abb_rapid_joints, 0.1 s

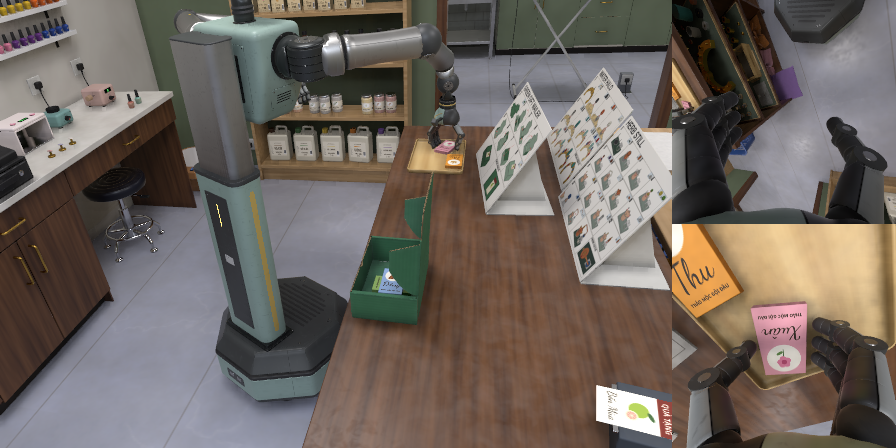R joints 94 36 -124 67 -60 14 29, 624 -350 23, 1 0 -100, -9 100 0, 64, tips 0 -42 145, 23 40 146, 0 40 147, -23 40 146. L joints 104 72 -110 130 -60 13 59, 401 216 156, 0 -44 -90, -1 90 -44, 102, tips 0 61 145, 23 -59 147, 0 -59 147, -23 -60 147. Torso joints 741. Base. Camera -936 -1298 819, 60 60 -53, 67 -74 -8
T_ROB_R: MoveAbsJ [93.5,36.2,-124.1,67.5,-60.2,13.8,29.1], vmax, fine, tool0;
T_ROB_R: g_MoveTo 64.5;
T_ROB_R: Set_thumb [0.0,-41.9,144.8];
T_ROB_R: Set_index [23.0,40.1,146.3];
T_ROB_R: Set_middle [0.0,40.3,146.7];
T_ROB_R: Set_ring [-23.0,40.2,146.4];
T_ROB_L: MoveAbsJ [103.6,72.4,-109.6,129.6,-60.1,12.8,59.1], vmax, fine, tool0;
T_ROB_L: g_MoveTo 102.1;
T_ROB_L: Set_thumb [0.0,60.9,145.1];
T_ROB_L: Set_index [23.0,-59.1,146.8];
T_ROB_L: Set_middle [0.0,-59.0,146.7];
T_ROB_L: Set_ring [-23.0,-59.6,146.7];
Set_torso [741.5];
Set_base [0.0,0.0,0.0];

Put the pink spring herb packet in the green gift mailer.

T_ROB_R: g_MoveTo 50.9;
T_ROB_R: Set_thumb [0.0,-36.4,144.8];
T_ROB_R: Set_index [23.0,34.7,146.3];
T_ROB_R: Set_middle [0.0,31.7,146.8];
T_ROB_R: Set_ring [-23.0,34.7,146.4];
T_ROB_L: g_MoveTo 102.6;
T_ROB_L: Set_thumb [0.0,61.0,145.1];
T_ROB_L: Set_index [23.0,-59.3,146.7];
T_ROB_L: Set_middle [0.0,-59.1,146.6];
T_ROB_L: Set_ring [-23.0,-59.4,146.5];
